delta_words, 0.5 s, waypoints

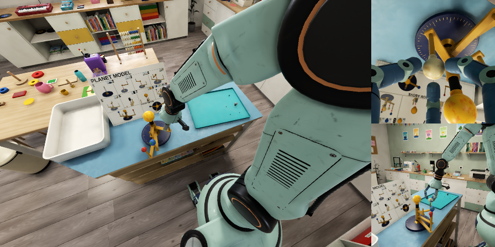R -88 522 323, -25 95 18, -93 -19 -31, 32, tips 0 -24 146, 20 13 147, -20 12 147. Base. Camera 705, 0 86 52, 100 0 0

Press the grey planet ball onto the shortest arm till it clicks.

R right 53 up 35 away 29 tipnear 1 cw 12 open 8t500496500i504501500m496503500
